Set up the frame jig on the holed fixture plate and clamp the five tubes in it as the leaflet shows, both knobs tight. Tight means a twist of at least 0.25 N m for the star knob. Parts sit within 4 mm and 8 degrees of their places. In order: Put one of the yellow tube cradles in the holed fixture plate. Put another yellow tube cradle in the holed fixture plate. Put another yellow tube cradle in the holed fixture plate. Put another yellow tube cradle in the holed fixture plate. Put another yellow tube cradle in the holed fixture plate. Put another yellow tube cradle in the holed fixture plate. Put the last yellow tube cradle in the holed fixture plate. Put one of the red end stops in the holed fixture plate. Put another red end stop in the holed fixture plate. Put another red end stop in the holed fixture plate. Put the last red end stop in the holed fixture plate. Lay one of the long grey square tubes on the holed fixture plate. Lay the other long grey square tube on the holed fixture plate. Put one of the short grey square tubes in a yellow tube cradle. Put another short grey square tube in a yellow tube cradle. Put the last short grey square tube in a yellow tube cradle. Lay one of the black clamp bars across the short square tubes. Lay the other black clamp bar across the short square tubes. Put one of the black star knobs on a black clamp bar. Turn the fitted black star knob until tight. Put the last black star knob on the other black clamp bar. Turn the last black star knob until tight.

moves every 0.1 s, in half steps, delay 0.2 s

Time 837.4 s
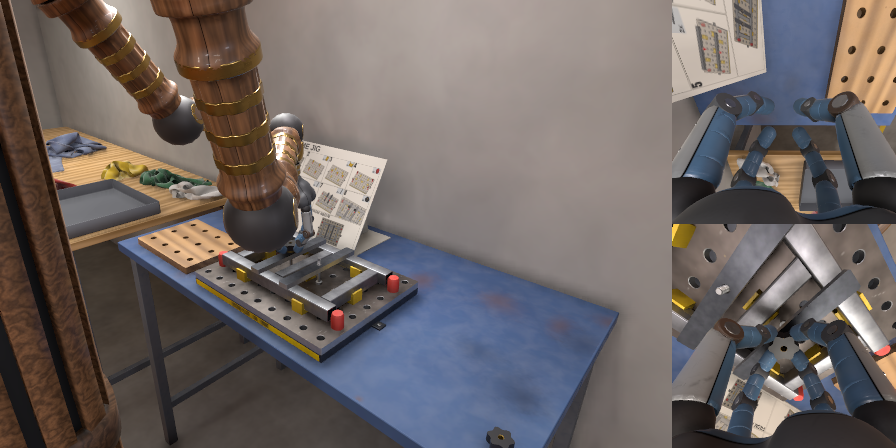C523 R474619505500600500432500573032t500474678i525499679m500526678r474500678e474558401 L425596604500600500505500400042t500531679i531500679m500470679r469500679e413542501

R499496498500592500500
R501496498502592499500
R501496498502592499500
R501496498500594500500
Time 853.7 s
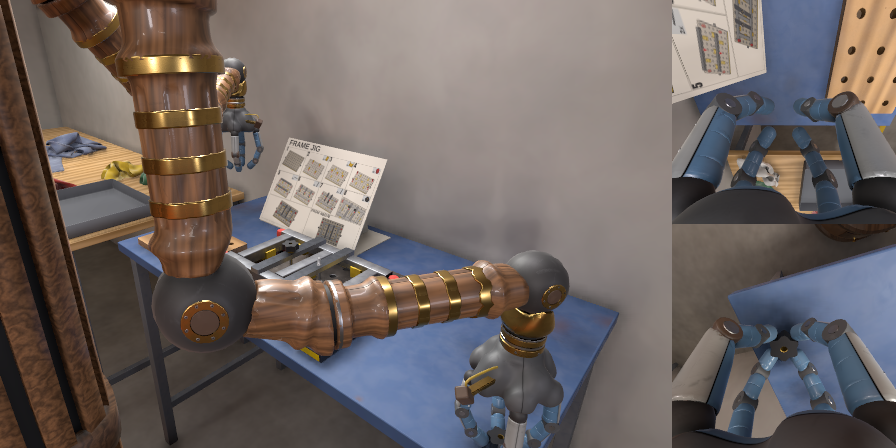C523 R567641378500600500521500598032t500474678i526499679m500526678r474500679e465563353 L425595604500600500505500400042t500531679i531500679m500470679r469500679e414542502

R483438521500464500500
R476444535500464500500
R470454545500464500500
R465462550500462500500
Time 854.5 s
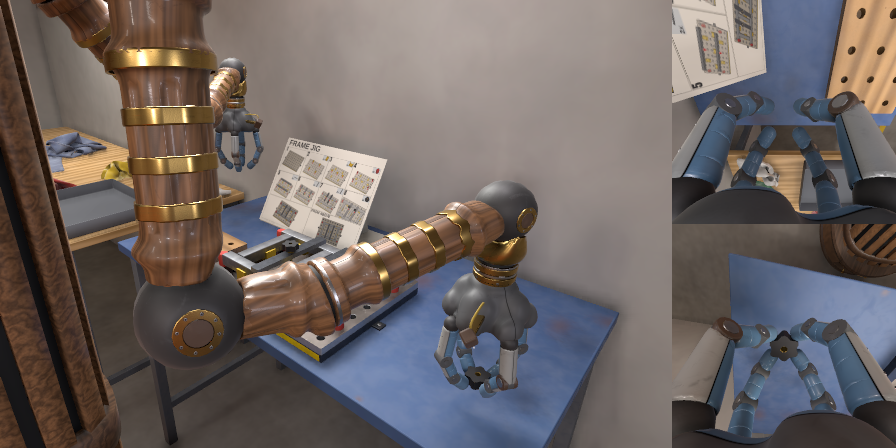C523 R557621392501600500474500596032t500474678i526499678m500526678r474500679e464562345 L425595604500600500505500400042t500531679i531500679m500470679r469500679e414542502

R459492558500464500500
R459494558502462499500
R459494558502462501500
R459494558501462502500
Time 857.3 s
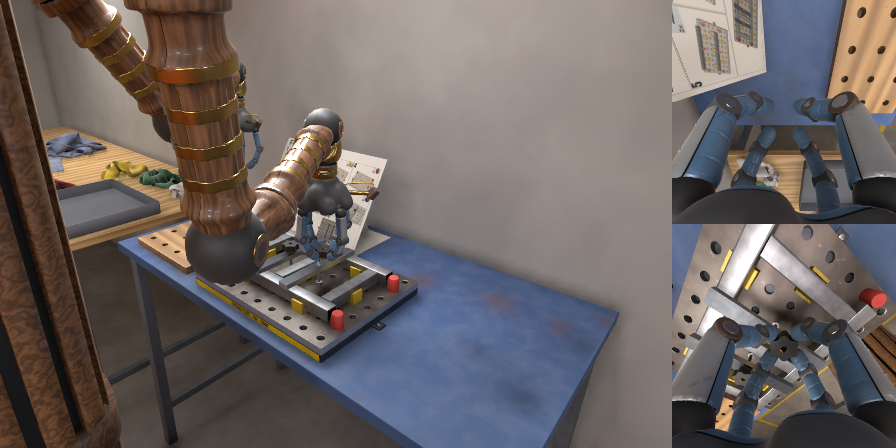C523 R494613485500600500425500433032t500474678i526499678m500526678r474500679e464562387 L424596604500600500505500400042t500531679i531500679m500470679r469500679e413542501

hold
R503498495500500500500
hold
hold
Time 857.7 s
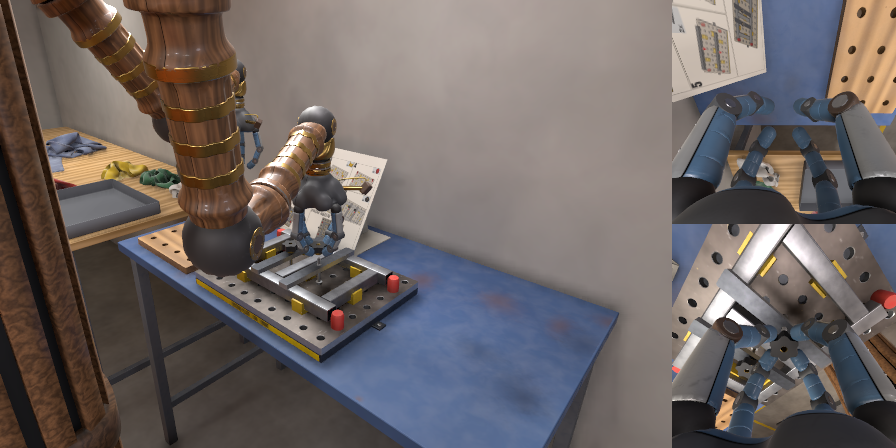C523 R492612488500600500430500428032t500474678i526499678m500526678r474500679e462562389 L424596604500600500505500400042t500531679i531500679m500470679r469500679e413542501

hold
hold
Ri485500493m499487494r515499493
hold
R501498496
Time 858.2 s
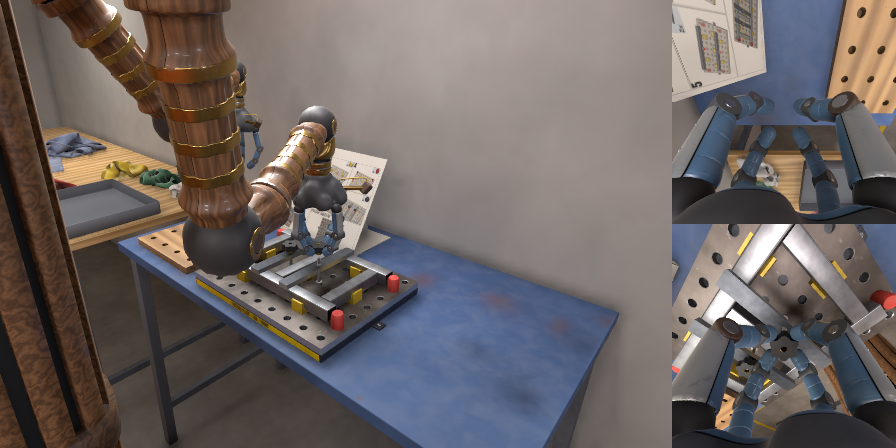C523 R492612489500600500431500428032t500474678i526499678m500526678r474500679e462562390 L424596604500600500505500400042t500531679i531500679m500470679r469500679e413542501

hold
hold
R499508496
R498516494501500502500
R501514496
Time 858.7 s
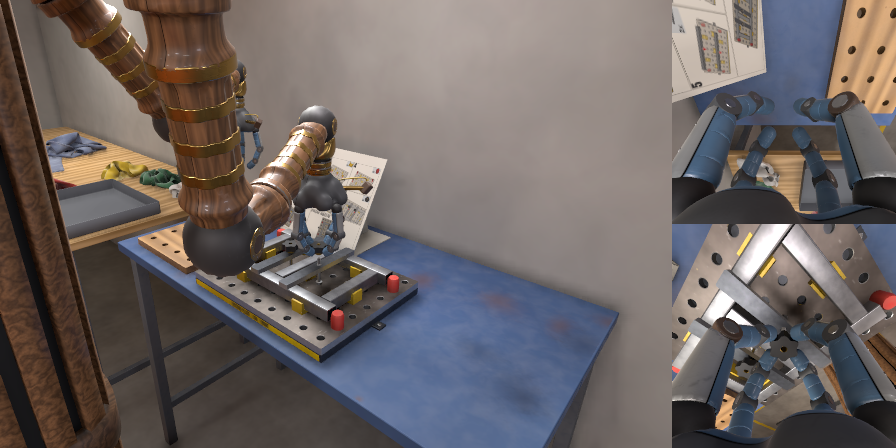C523 R492612488500600500431500428032t500474678i526499678m500526678r474500679e462562390 L425595604500600500505500400042t500531679i531500679m500470679r469500679e413542501

R501508496
R501504498
R501502498
R502502499
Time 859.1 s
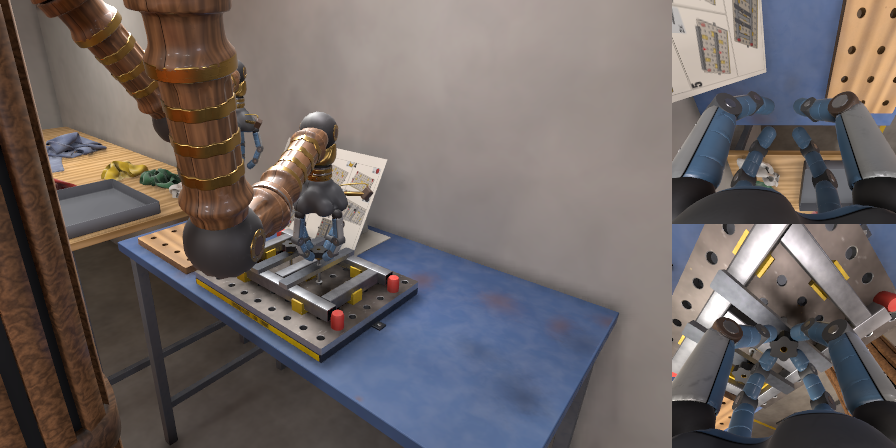C523 R492615488499600500431500428032t500474678i526499678m500526678r474500679e463562389 L425595604500600500505500400042t500531679i531500679m500470679r469500679e413542501

hold
R500500500
R498500499
R497500497
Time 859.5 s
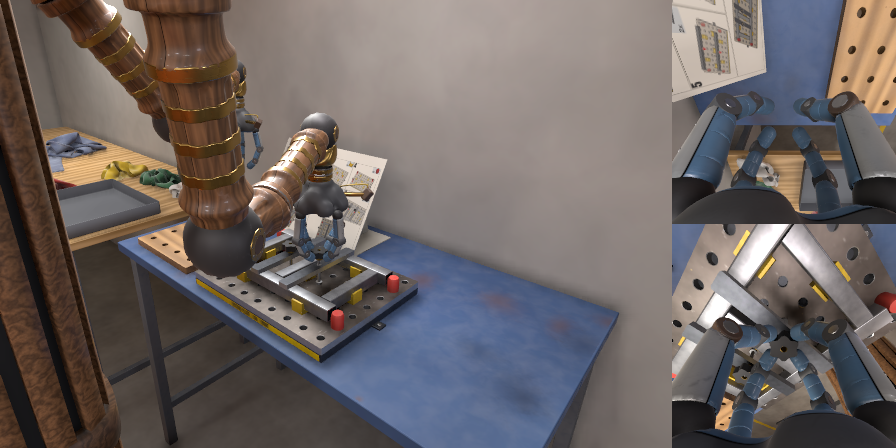C523 R492616488499600500431500428032t500474678i526499678m500526678r474500679e463562389 L425596604500600500505500400042t500531679i531500679m500470679r469500679e413542501

R499502496
R501504496
R501504496
hold
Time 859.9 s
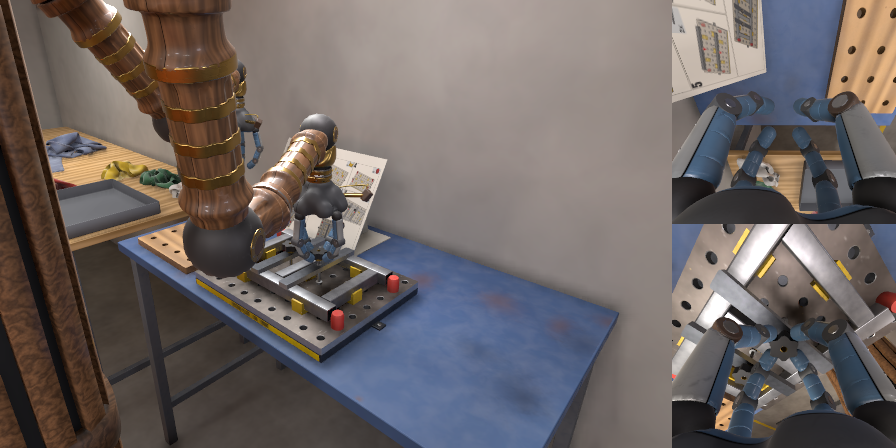C523 R492617488499600500431500428032t500474678i526499678m500526678r474500679e463562389 L425595604500600500505500400042t500531679i531500679m500470679r469500679e413542501

hold
hold
R499506498500514500500t500512494i481499490m500483491r520500490
R499512498499534498500i480499490m500482490r521500489
R501510496499560498500
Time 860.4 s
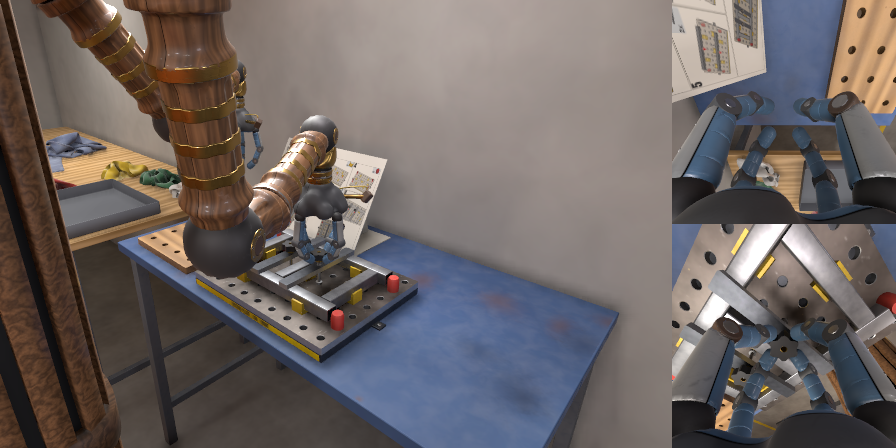C523 R492617488499600500431500428032t500474678i526499678m500526678r474500679e463562389 L425596604500600500505500400042t500531679i531500679m500470679r469500679e413542501

R501502496502580499500
R501502496502590499500
R501502496500592500500
R501502496501592502500
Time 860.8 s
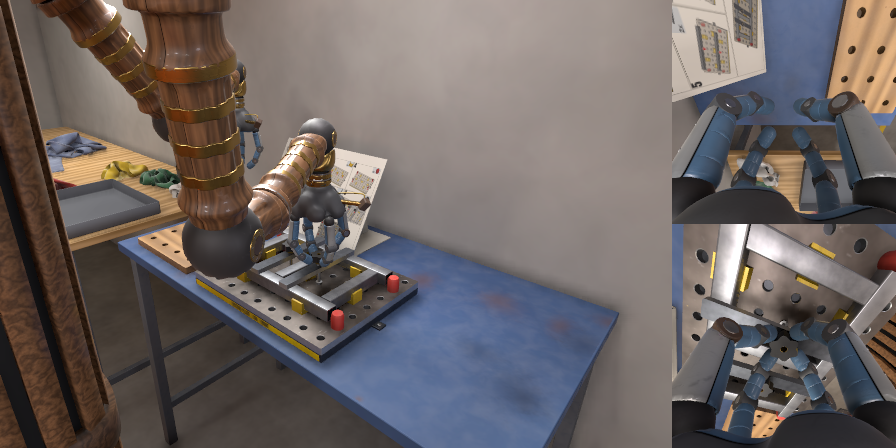C523 R492619488500600501404501472032t500474678i526498678m501525678r475500679e463562388 L424596604500600500505500400042t500531679i531500679m500470679r469500679e413542501

R501502496501592502500
R499502496500592500500
R499502496500592500500t500513494i480501490r520499490
R499502496501592502500e490500509
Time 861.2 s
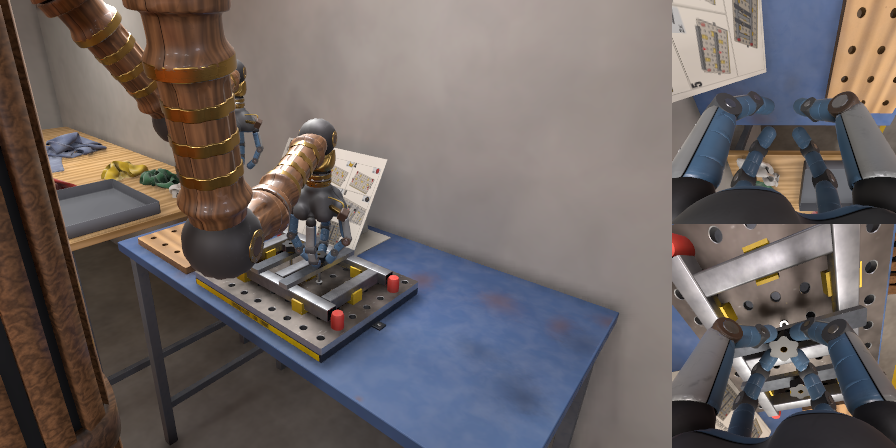C523 R492619488500600501406500533032t500474678i526498678m501525678r475500679e462562388 L425596604500600500505500400042t500531679i531500679m500470679r469500679e413542501

R498502494501592502500
R499502496500592500500
R499502496500594500500
R499502496500594500500
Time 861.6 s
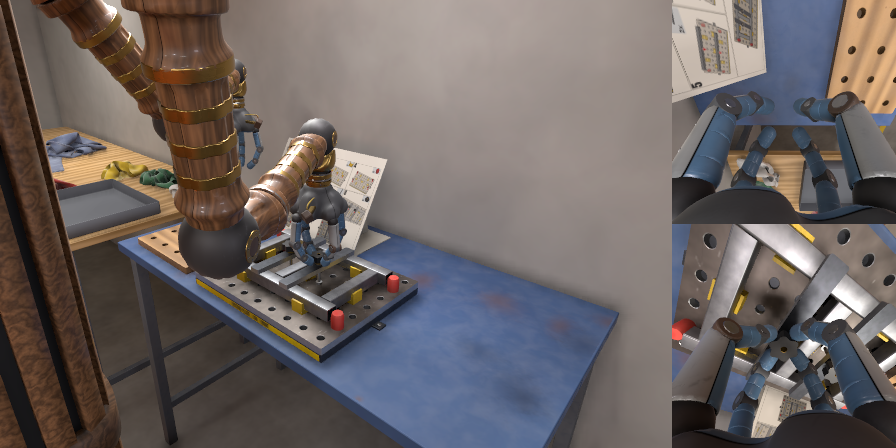C523 R492619488500600500450500587032t500474678i525499678m500526678r474500679e461562389 L425596604500600500505500400042t500531679i531500679m500470679r469500679e413542501

R499502496501596502500
R499502496502596501500
R499502496502596499500
R499502496500596500500e488496509
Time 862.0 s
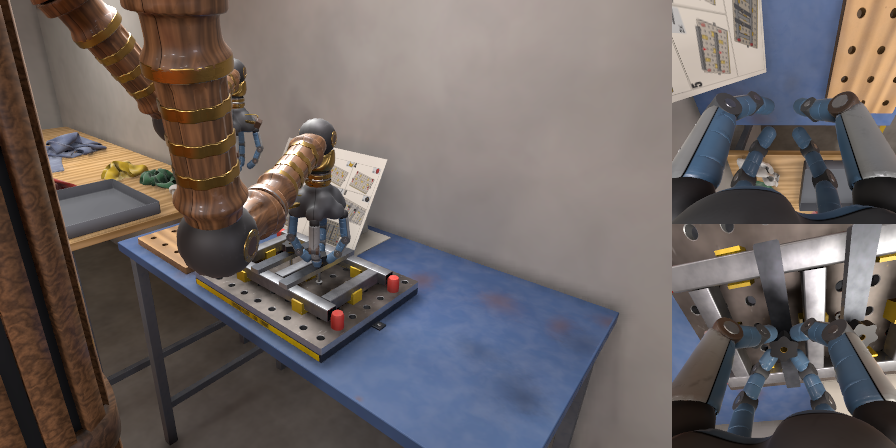C523 R492619488500600500521500598032t500474678i526499678m500526678r474500679e460562389 L425595604500600500505500400042t500531679i531500679m500470679r469500679e414542501

R499502496501596502500m499482491r521498489
R499502496500596500500
R499502498500596500500
R499502498502596499500
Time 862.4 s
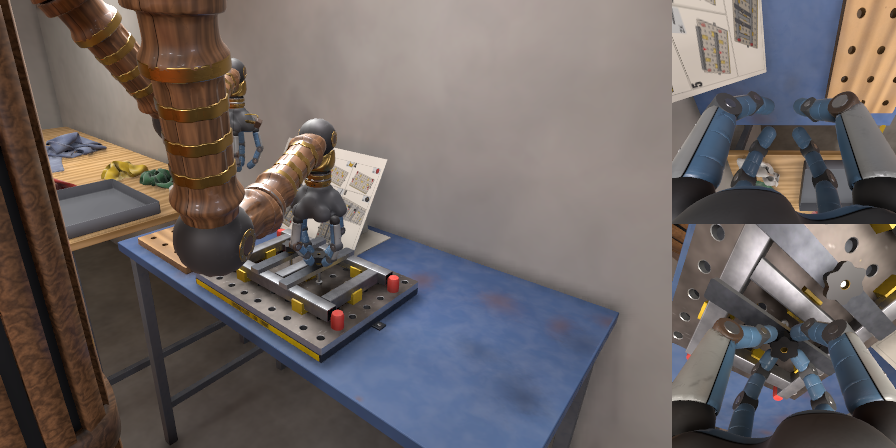C523 R492619488500600500582500558032t500475678i526499678m500526678r474500679e459561390 L425595604500600500505500400042t500531679i531500679m500470679r469500679e413542501

R499502498502596499500
R499502498502596499500e484498510
R499502498500596500500
R499502498500596500500
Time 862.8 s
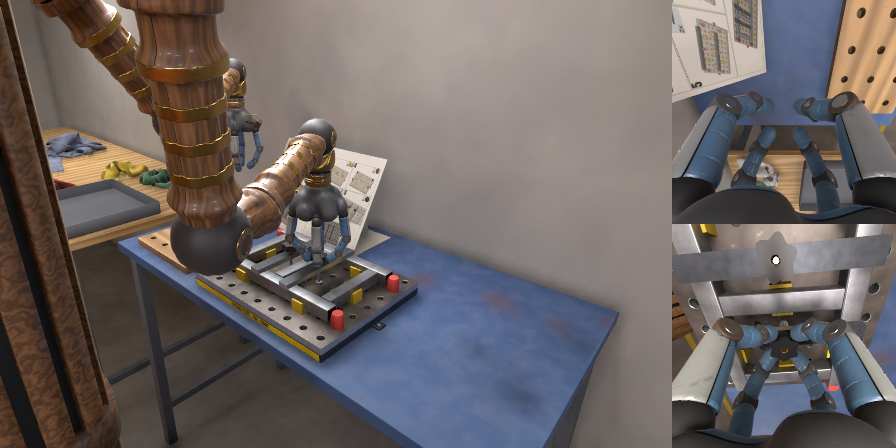C523 R492619488500600500599500488032t500475678i526499678m500526678r474500679e458561390 L425595604500600500505500400042t500531679i531500679m500470679r469500679e413542501

R499502496502596499500
R499502496502596499500
R501502496500596500500t500508496i487500494m499488494r514499494
R501502496500596500500t500502499i497500499m500497499r503500499e477494514
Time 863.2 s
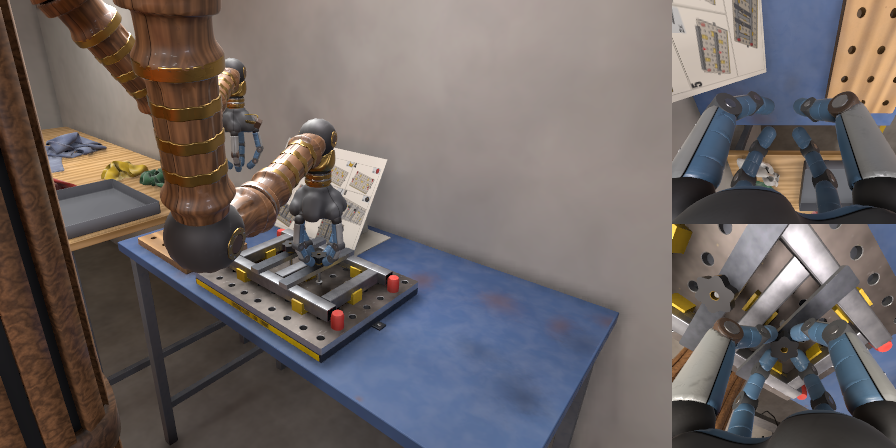C523 R492619489500600500565500424032t500475678i526500678m500526678r474500679e456561391 L424596604500600500505500400042t500531679i531500679m500470679r469500679e413542502

R499502496500586500500t500499500i501500500m500501500r499500500
R499502496500548500500t500499500i501500500m500501500r499500500
R501502496500504500500t500498500i501501500m499502500r498500500
R501502498500454500500t500498500i502501500m499502500r498500500
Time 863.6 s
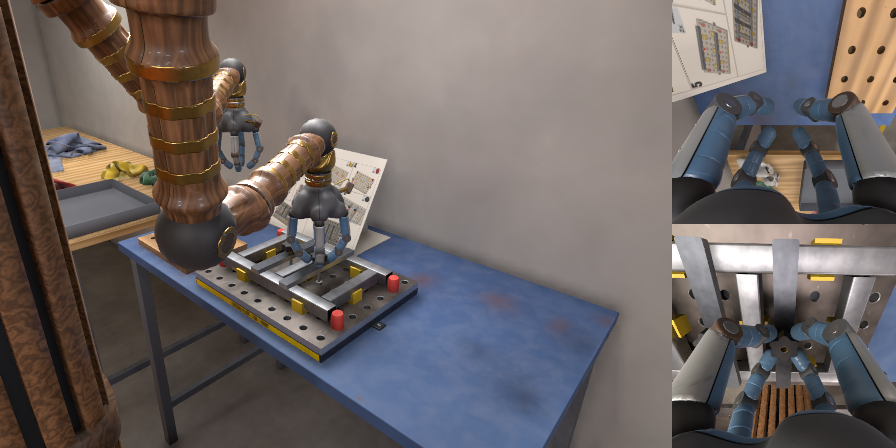C523 R492619489500600500499500400034t500473678i527499679m501527678r474501679e452560392 L424595604500600500505500400042t500531679i531500679m500470679r469500679e413542502

R499500498500416500500t500496500i504500500m500504500r496500500
R501498496500404500500t500498500
R501498496502404499500
R499498496502404499500t500499500i502500500m500501500r497500500
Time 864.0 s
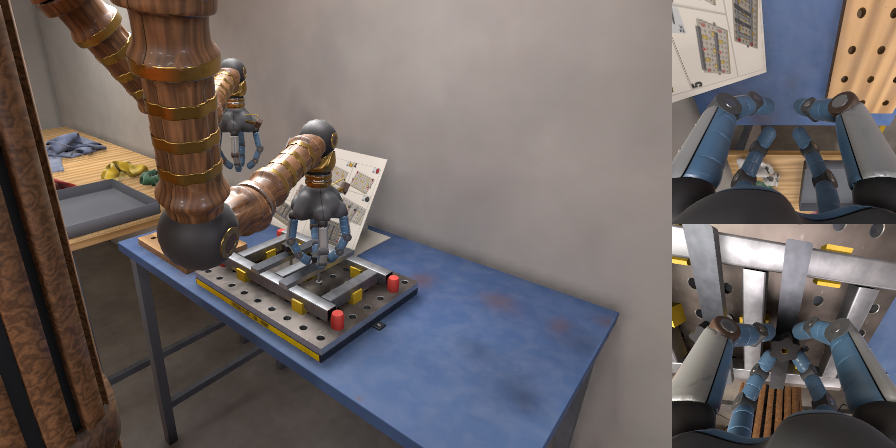C523 R492619489500600500528500404040t500470678i530500679m500530678r471501679e454561392 L425595604500600500505500400042t500531679i531500679m500470679r469500679e413542501

R499498496500402500500t500498501
R501498496500404500500m500501501
R499498498500406500500
R499498498500408500500t500499500r500499500e498498509
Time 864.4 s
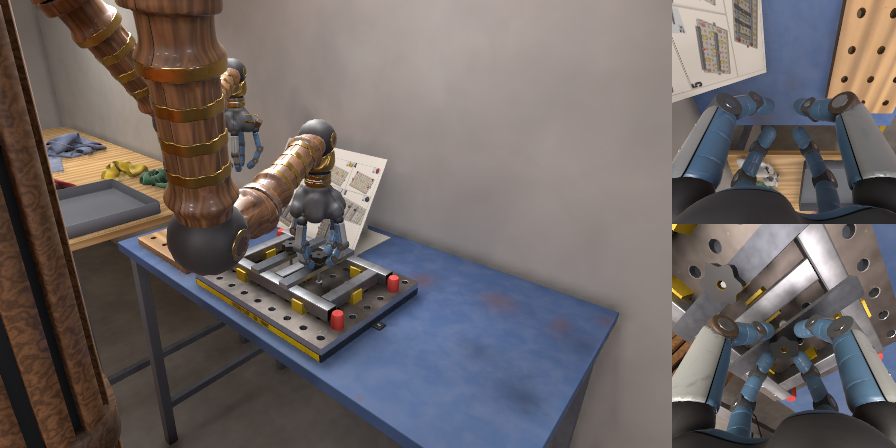C523 R492619488500600500586500449044t500468678i532499679m500532678r467501679e457561390 L425595604500600500505500400042t500531679i531500679m500470679r469500679e413542501

R501498498500408500500
R499498498500408500500
R501498496500408500500
R499498496500406500500
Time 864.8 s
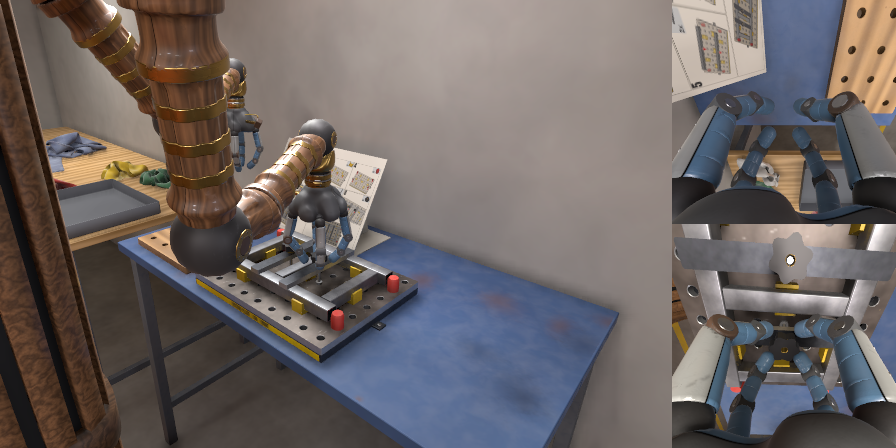C523 R492619488500600500596499528046t500467679i533499679m500533679r467500679e459562390 L425596604500600500505500400042t500531679i531500679m500470679r469500679e413542501

R499500496500406500500
R501500498500408500500
R501500498500408500500
R499498496500408500500
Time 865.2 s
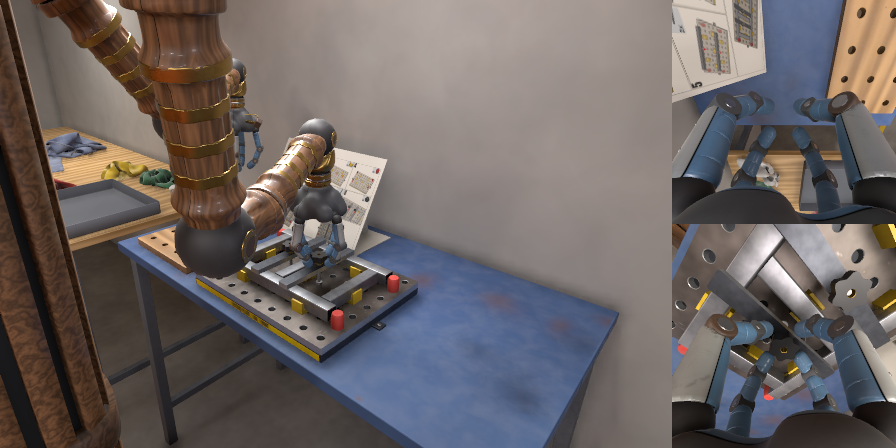C523 R492619488500600501560499580047t500467679i533499679m500533679r467500679e460562389 L425595604500600500505500400042t500531679i531500679m500470679r469500679e413542501

R499498496499408498500
R499498498499408498500
R499500498500408500500
R501500498500408500500e496498509
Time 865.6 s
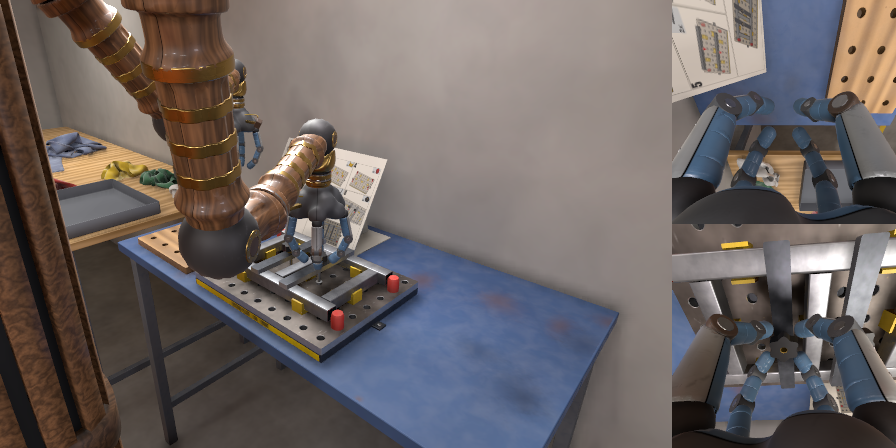C523 R492619488500600500493500600047t500467679i533499679m500533679r467500679e461562389 L425596604500600500505500400042t500531679i531500679m500470679r469500679e413542501

R501498496500408500500
R497498497500406500500
R501498498499408498500
R499498498500408500500
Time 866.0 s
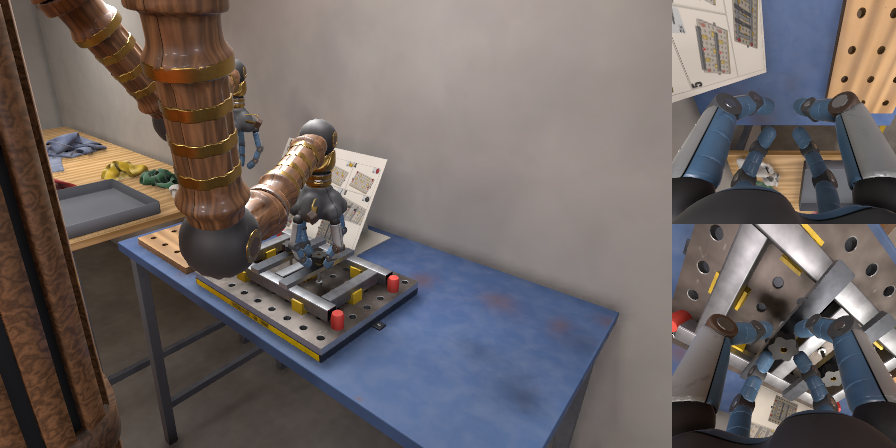C523 R492619488500600500429500570047t500467679i533499679m500533679r467500679e461562389 L425595604500600500505500400042t500531679i531500679m500470679r469500679e413542501

R499498496500408500500
R499500496500408500500
R499500498500406500500
R501498498500406500500t500501500i499501500m500498500r501500500
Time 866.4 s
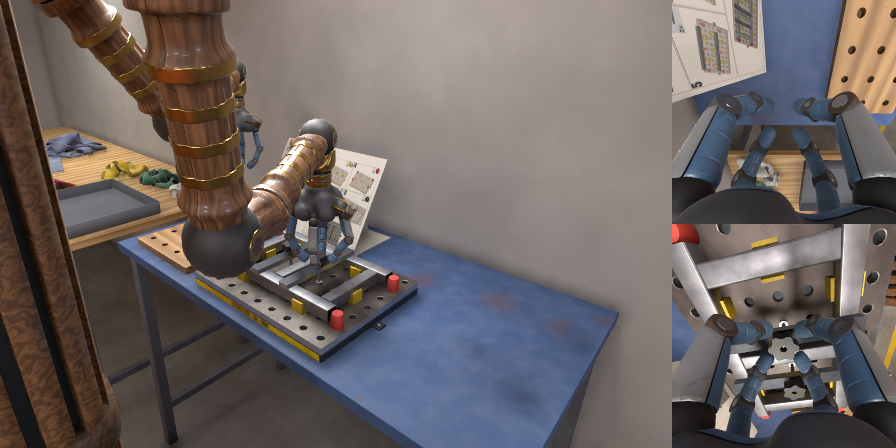C523 R492619488500600500400500505047t500467679i533499679m500533679r467500679e462562389 L425596604500600500505500400042t500531679i531500679m500470679r469500679e413542501

R501498498502408499500t500505500i495501500m500494500r506500500
R499498496502408499500
R499498496500422500500t500505500i495500500m500494500r506500500
R501498498500460500500t500505500i494500500m500494500r506500500
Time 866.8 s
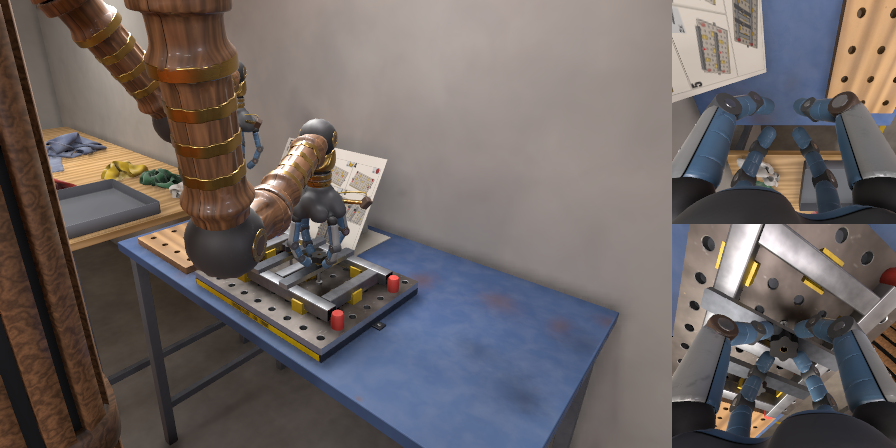C523 R492619488500600500428500431041t500470679i531500679m500530679r469500679e464562388 L425596604500600500505500400042t500531679i531500679m500470679r469500679e413542501

Rt500500499i494500500m500494500r506500500
Rt500502499i496499498m500495498r504501498
Rt500508496i489499494m500487493r512501494
R501500498500514500500t500514494i482499489m500481489r519501489
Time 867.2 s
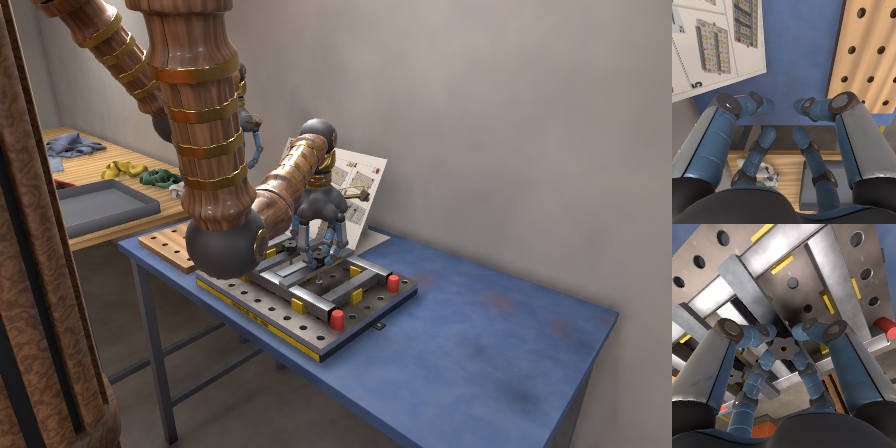C523 R492619488500600500449500414035t500472679i527501680m500526681r473499680e464562388 L425595604500600500505500400042t500531679i531500679m500470679r469500679e413542501

R501500498500552500500t500515493i479500488m500478488r521501488e492500508
R499498498500582500500t500514493r521500488
R499498496500592500500
R501498496502594499500r520499489
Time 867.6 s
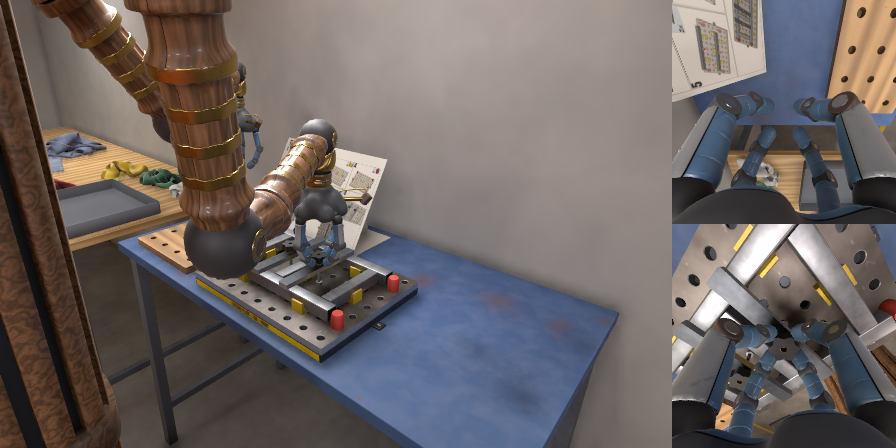C523 R492619488500600500428500431032t500474678i526500679m501525679r475500679e463562389 L424596604500600500505500400042t500531679i531500679m500470679r469500679e413542502

R501498496500594500500
R499498496500594500500
R499498496500592500500
R499498496500592500500
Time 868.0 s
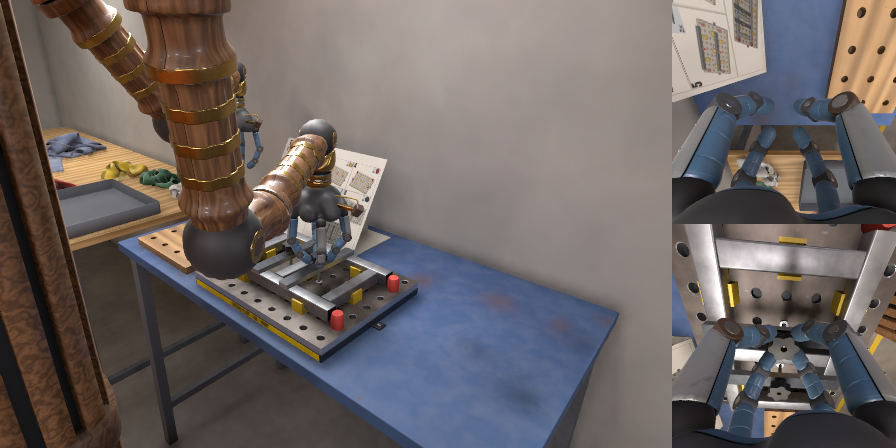C523 R492619489500600500400500496032t500474678i526500678m500525679r475500679e463562388 L424595604500600500505500400042t500531679i531500679m500470679r469500679e413542501

R499498496500594500500
R499498496500594500500e490496511
R499498496501592502500
R499498496501592502500
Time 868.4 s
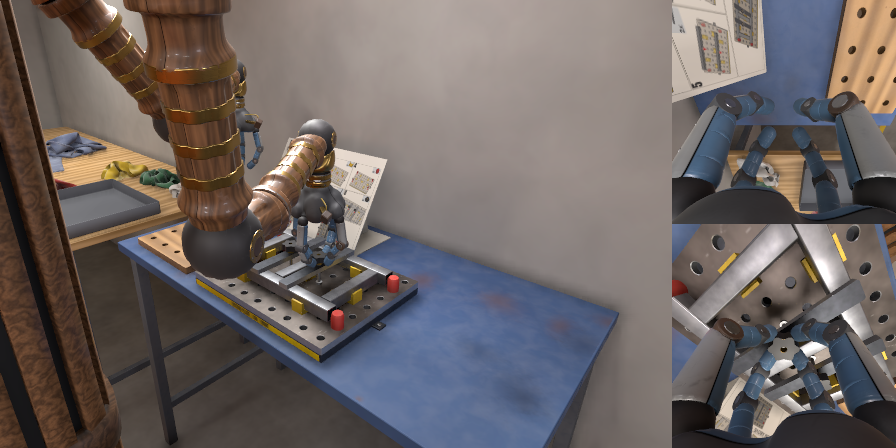C523 R492619489501600500423500563032t500474678i526500678m500525679r475500679e462562388 L425596604500600500505500400042t500531679i531500679m500470679r469500679e413542501

R499496496500592500500
R499496496500594500500
R499498496500594500500
R499496496500592500500
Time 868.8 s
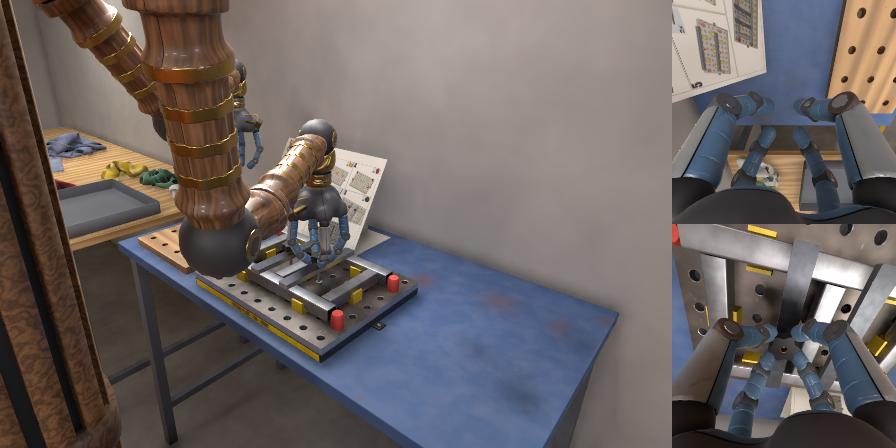C523 R492619489500600500493500600032t500474678i526500678m500525679r474500679e461562389 L425596604500600500505500400042t500531679i531500679m500470679r469500679e413542501

R499496496502592499500e488498509
R499496496502592499500
R499496496501592502500
R499496496501594502500
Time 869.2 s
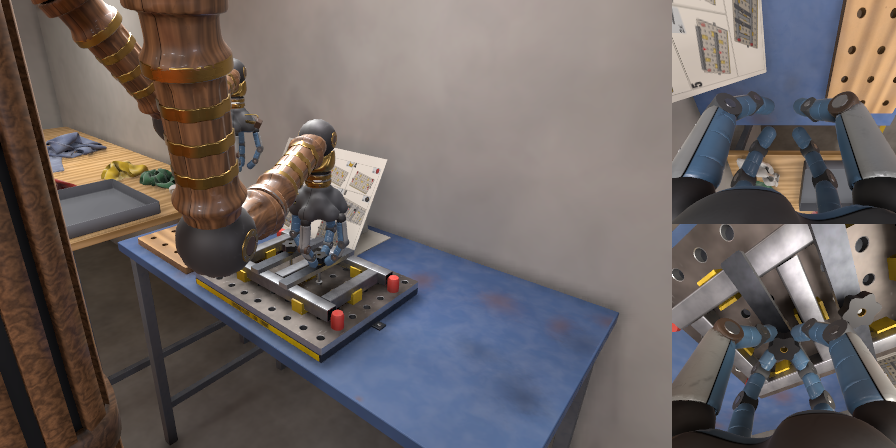C523 R492619488501600500553499585032t500474678i526500678m500525679r474500679e460562389 L425596604500600500505500400042t500531679i531500679m500470679r469500679e413542501

R499496496500594500500
R499496496502592499500
R499496496502592499500
R499496496500594500500
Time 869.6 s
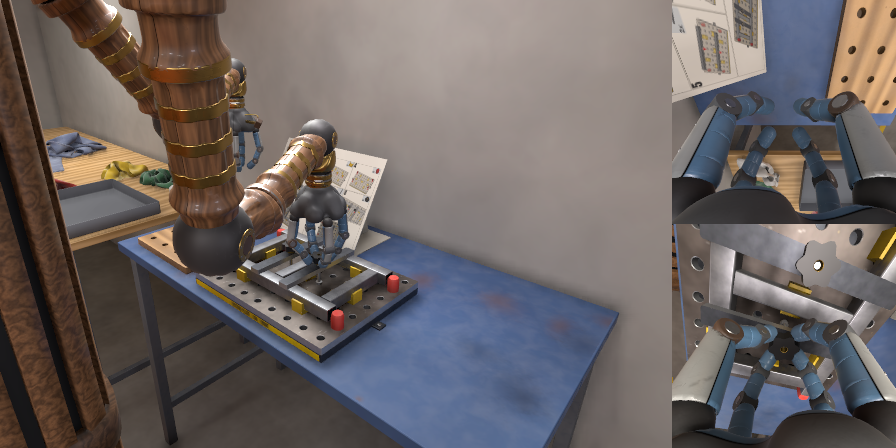C523 R492619488500600500598500519032t500474678i526500678m500525679r475500679e459562390 L425596604500600500505500400042t500531679i531500679m500470679r469500679e413542501

R499496498500594500500e483496515
R499496498502592499500
R497496497502592499500
R499496498500594500500
